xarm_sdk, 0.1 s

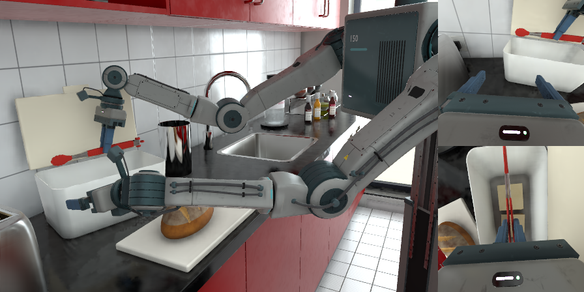R 820 -305 203, 24 12 -96, 44 -90 0, 12. L 839 -51 157, 55 -79 -28, -82 -57 -1, 110. Camera 754 797 480, -24 -94 -26, -97 26 -4
right.set_servo_cartesian([819.5, -305.1, 202.7, 180.0, -15.7, 26.0])
right.set_gripper_position(90)
left.set_servo_cartesian([839.1, -50.7, 156.6, -179.0, -74.0, -56.3])
left.set_gripper_position(848)

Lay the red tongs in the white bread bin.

right.set_servo_cartesian([818.9, -305.6, 184.9, 180.0, -15.8, 26.1])
right.set_gripper_position(48)
left.set_servo_cartesian([839.4, -50.5, 156.4, -179.2, -74.0, -56.2])
left.set_gripper_position(850)
